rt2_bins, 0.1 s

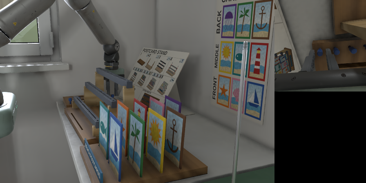R 556 237 58, 0 0 -100, -100 0 0, 26. Base. Camera 226 -974 348, 35 91 -22, 93 -35 0

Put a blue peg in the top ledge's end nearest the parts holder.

0 128 128 127 128 128 128 195 128 128 128
